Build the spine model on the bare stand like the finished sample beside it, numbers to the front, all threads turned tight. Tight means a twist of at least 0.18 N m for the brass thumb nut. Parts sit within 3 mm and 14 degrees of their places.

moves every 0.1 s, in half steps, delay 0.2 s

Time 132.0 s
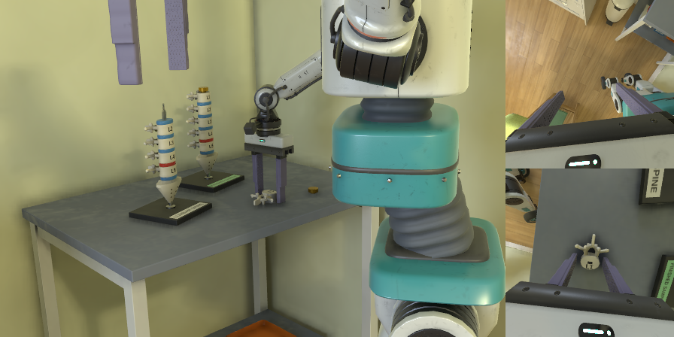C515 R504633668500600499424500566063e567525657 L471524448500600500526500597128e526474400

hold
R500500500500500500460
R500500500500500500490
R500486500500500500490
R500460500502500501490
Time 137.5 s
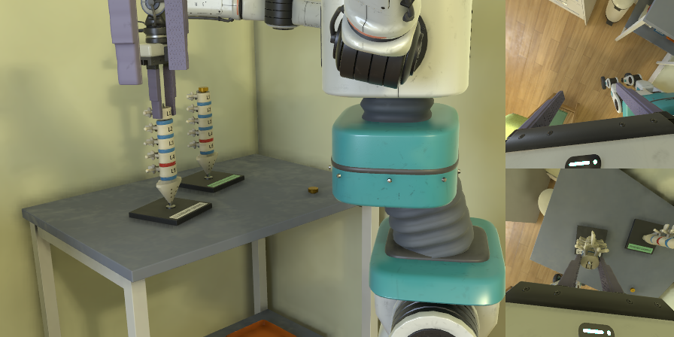C515 R441572649500600499550501587041e515510634 L471524448500600500526500597128e526474400

hold
hold
hold
hold
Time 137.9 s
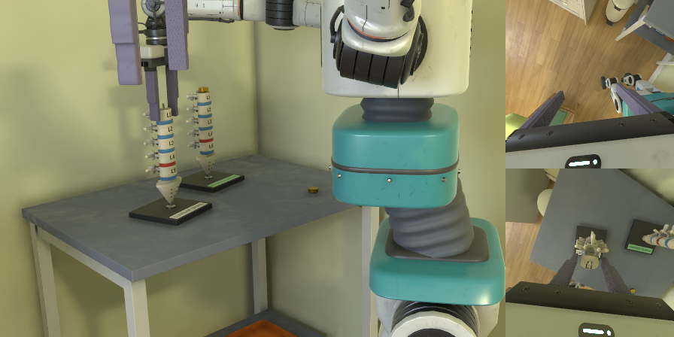C515 R441572649499600500550500587059e515510635 L471524448500600500526500597128e526474400

hold
R500474500
R502444501500498500500
R510412502500484500500
R525400508500468500500
R552426521500450500500
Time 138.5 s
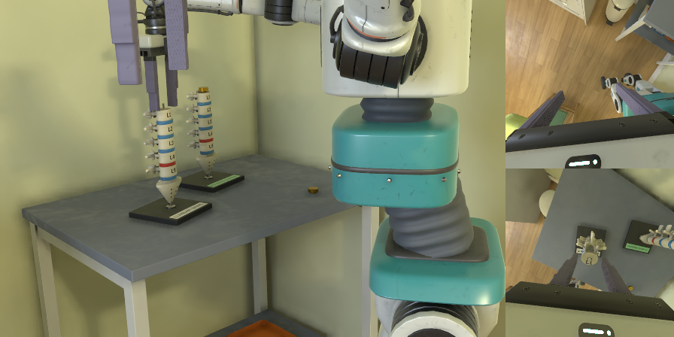C515 R442564649499600500548500588059e515508634 L471524448500600500526500597128e526474400

R582468533501436498500
R599508538499432497500
R605536538498434499500
R605554538498436499500
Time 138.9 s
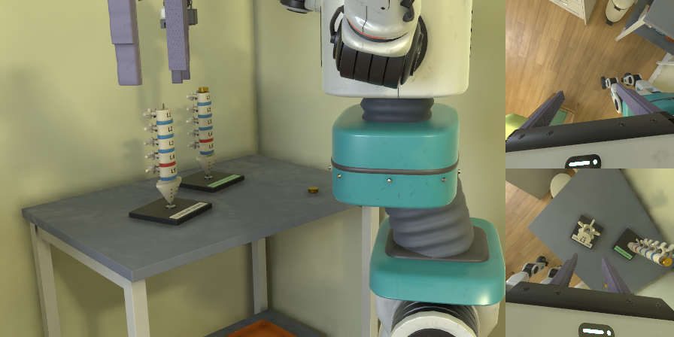C515 R455551654499600501509499600059e525501641 L471524448500600500526500597128e526474400

R602564536498440499500
R597570537499444497500
R595572536501446498489
R592574533500446500500
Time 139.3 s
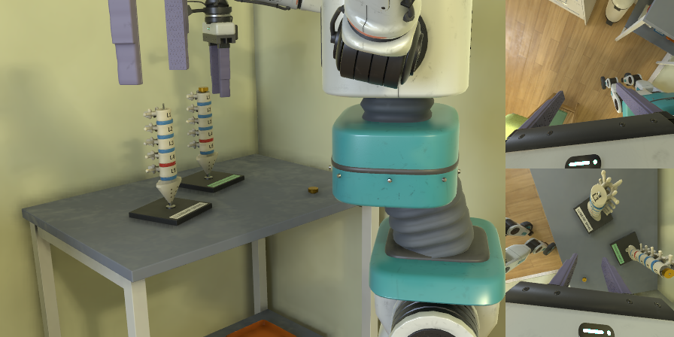C515 R478563662499600500462500592059e549509654 L471524448500600500526500597128e526474400

R591576532498448499500
R588580533498448499500
R586582532500448500500
R586584532501450498500
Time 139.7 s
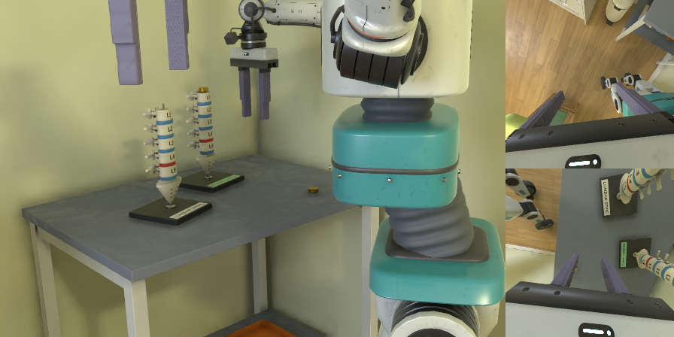C515 R499580670499600500428500569048e570516657 L471524448500600500526500597128e526474400

R584584532501450498500
R581588530500448500500
R578590527500446500500
R568588525500448500500e532508489 Le500500500
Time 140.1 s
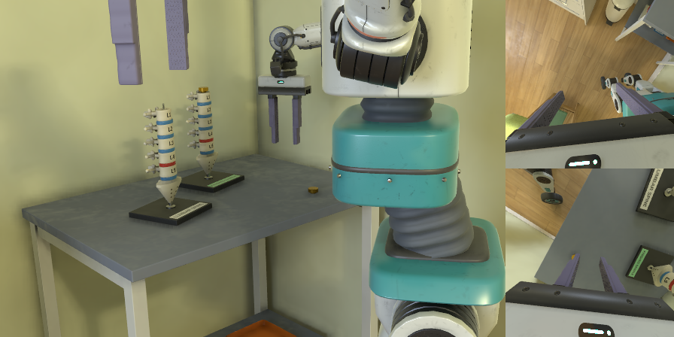C515 R518599677500600500407500536048e587520655 L471524448500600500526500597128e526474400

R556580520500452500500
R535562514502462501500
R520544508500472500500
R506520502500486500500
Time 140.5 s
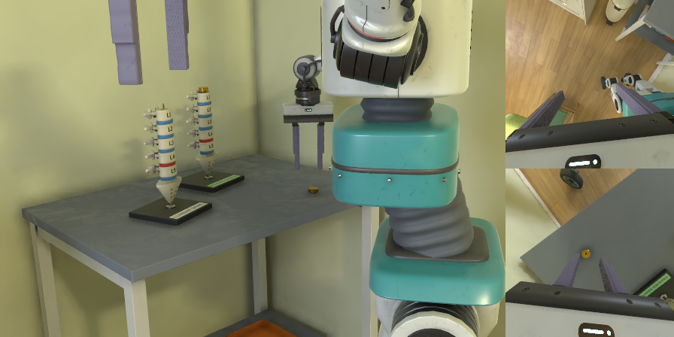C515 R532618682500600500400500499048e594521653 L471524448500600500526500597128e526474400

hold
R500500500
hold
R500502500
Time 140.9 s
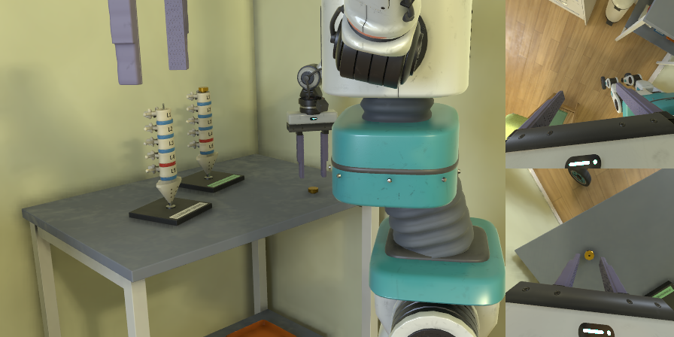C515 R533622683500600500400500490048e593521653 L471524448500600500526500597128e526474400

R502514501
R504530501
R502540501
R500542500
R500532500
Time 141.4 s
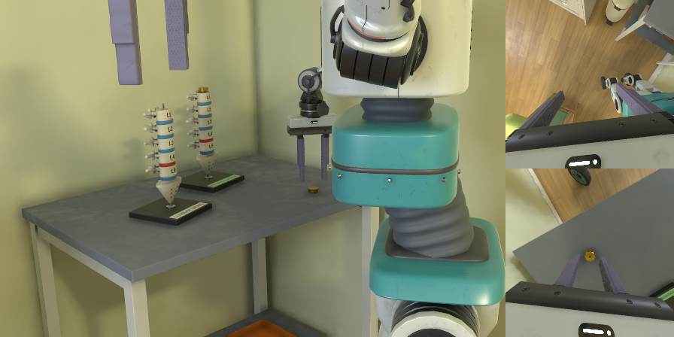C515 R533626683500600500400500490048e592521653 L471524448500600500526500597128e526474400

R500520500
R500510500
hold
hold
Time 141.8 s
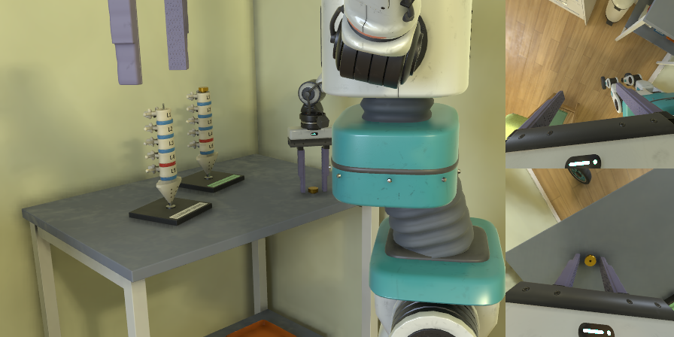C515 R534633683500600500400500490048e588522655 L471524448500600500526500597128e526474400

hold
R500500500500500500460
R500500500500500500460
R500500500500500500460
hold
R500500500500500500460
R500500500501500498490
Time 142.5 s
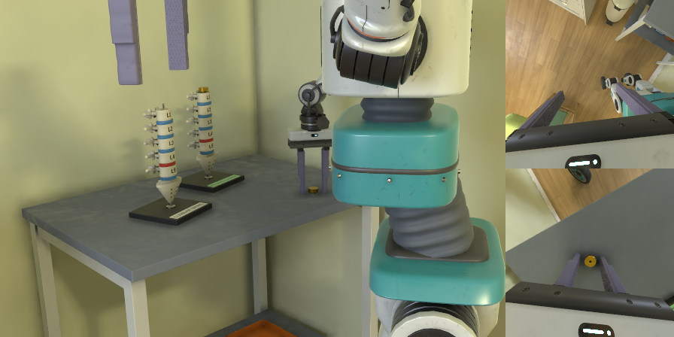C515 R533633683500600500400500490042e588522655 L471524448500600500526500597128e526474400

R500486500501500498490
R500464500500498500490
R484440496499494502500
R458422485499484502500
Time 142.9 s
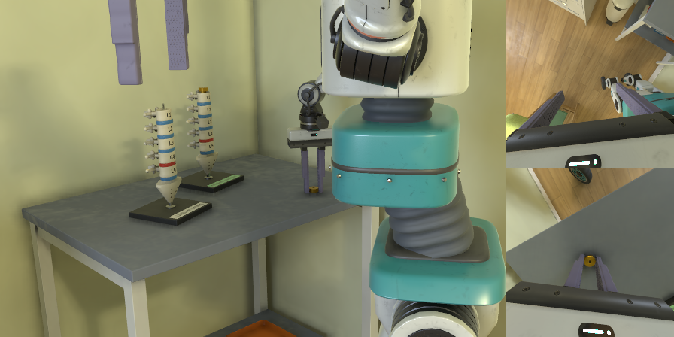C515 R533632683501600500400501490027e588522655 L471524448500600500526500597128e526474400

R438416477500478500500
R427416473501478498500
R419420470499478497500
R416424468498480499500
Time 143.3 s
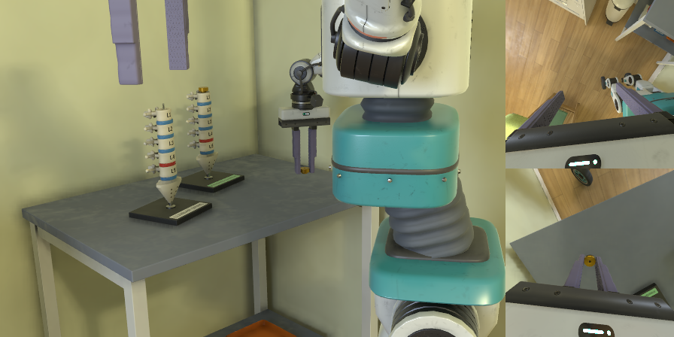C515 R525616680499600500402499480027e591521654 L471524448500600500526500597128e526474400

R415424470500482500500
R415426470500482500500
R414428468500480500500e429480506 Le500500500
R414428468500480500500e422474501
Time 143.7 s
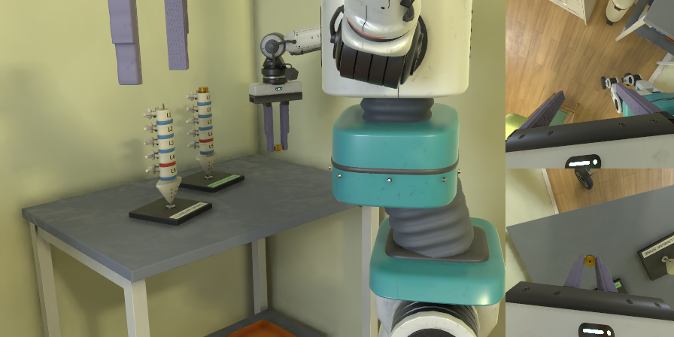C515 R507599673500600500406500465027e579520656 L471524448500600500526500597128e526474400

R411428469500482500500e418470495
R411430469499482502500e418474491
R409432468499482502500e416472484
R410434466500480500500
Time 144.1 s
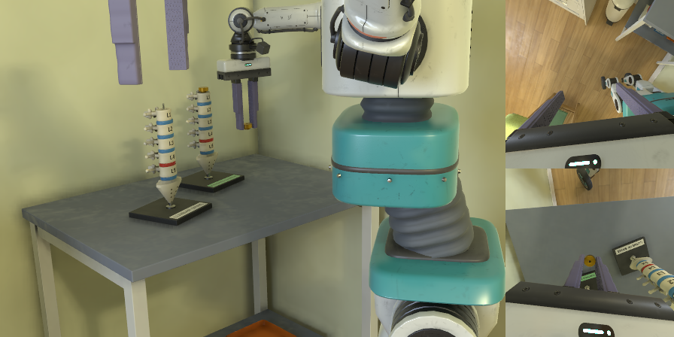C515 R488582666501600500413501451027e562514656 L471524448500600500526500597128e526474400

R408436465502480501500
R406438466502480501500
R406446466502478501500
R408454465499478502500
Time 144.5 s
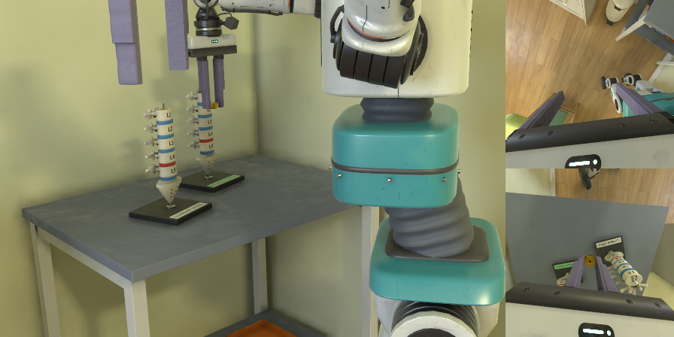C515 R468567659500600500421500439027e542508651 L471524448500600500526500597128e526474400

R418472469499478502500
R432494477502480501500
R452512485502484501500
R474522494501488503500
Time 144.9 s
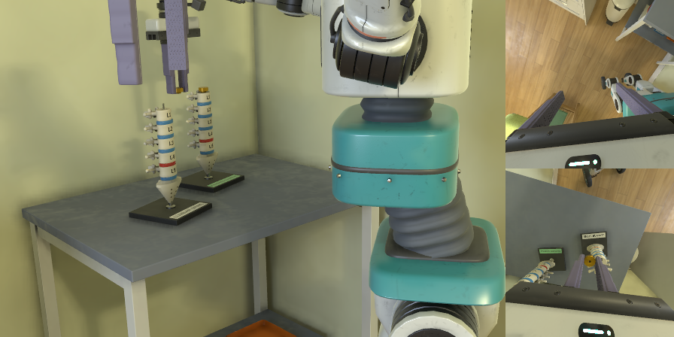C515 R448557651501600499433499426027e520503637 L471524448500600500526500597128e526474400

R489520500501494503500
hold
hold
hold
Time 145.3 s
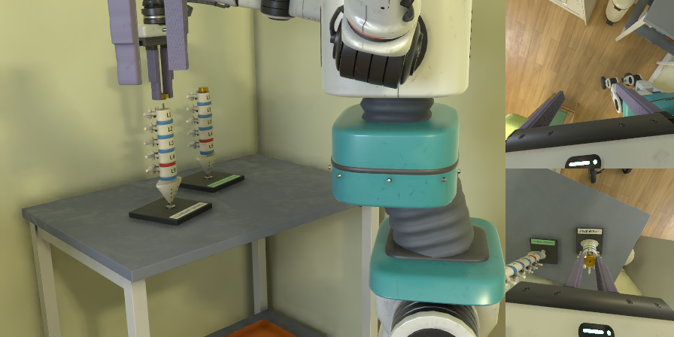C515 R441561649500600500440500420027e513505631 L471524448500600500526500597128e526474400

hold
hold
R501504503
R501506503
R500510500
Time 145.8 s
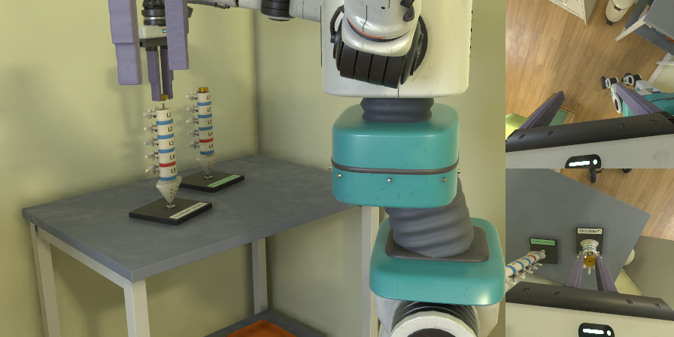C515 R441561649500600500440500420027e513505631 L471524448500600500526500597128e526474400

R500510500
R500510500
R502510501
R502510501
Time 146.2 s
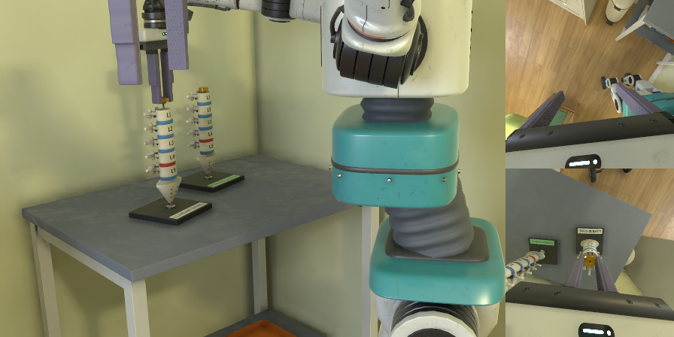C515 R441563649500600500440500420027e513506632 L471524448500600500526500597128e526474400

R500510500
R500512500
R500510500
R500500500
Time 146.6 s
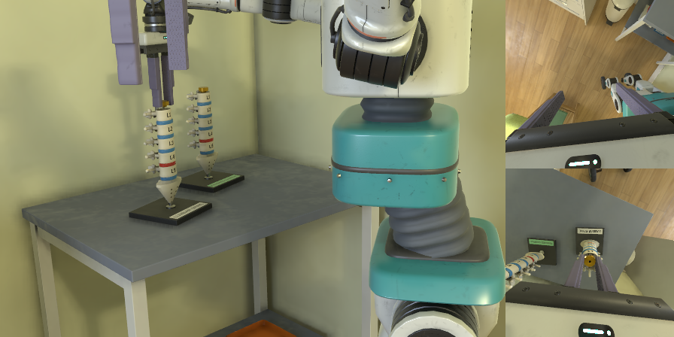C515 R441565649500600500440500420027e514507632 L471524448500600500526500597128e526474400

hold
hold
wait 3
R501500503501528498500
R501500503501558498500
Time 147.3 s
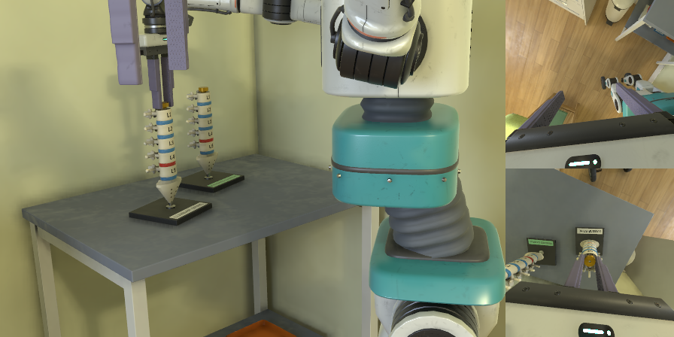C515 R441566649500600500440500420027e514507633 L471524448500600500526500597128e526474400

R501500503500582500500
R501500503500600500500
R501500503501608498500
R500500500501608498500
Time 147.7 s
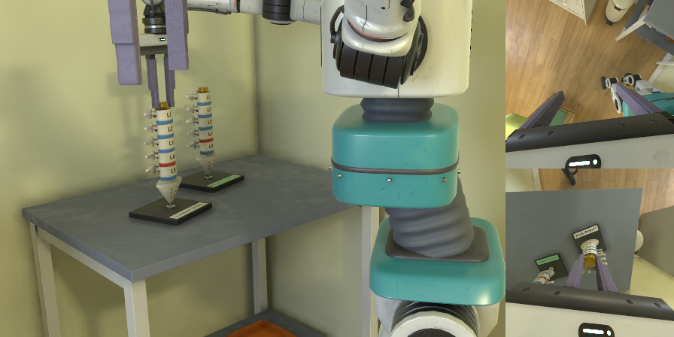C515 R441566649500600500409500458027e514507632 L471524448500600500526500597128e526474400

R499500502500608500500
R499500502500608500500
R499500502501608498500
R499500502501608498500
